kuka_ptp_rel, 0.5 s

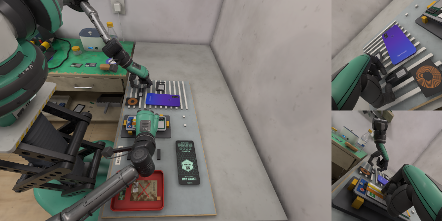R joints 26 31 -37 101 105 -56 -73, 411 32 57, -1 64 -77, 1 77 64, 0, tips 21 44 80, 17 47 124, 6 44 74, -10 40 66, -22 39 60. L joints 28 85 -52 140 23 -58 74, 382 247 32, 0 0 -100, -100 0 0, 13, tips 18 -27 107, 18 -66 108, 6 -43 74, -9 -40 65, -21 -39 60. Torso joints 217. Base. Camera 457 -335 538, 6 65 -75, 100 -2 6

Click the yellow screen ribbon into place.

R: PTP_REL {A1 -0.28, A2 -0.81, A3 -0.58, A4 -2.32, A5 0.49, A6 -0.01, A7 -2.42}
L: PTP_REL {A1 -0.95, A2 -1.37, A3 -0.84, A4 -1.61, A5 -1.97, A6 0.71, A7 0.22}
L: GRIP(13.2)
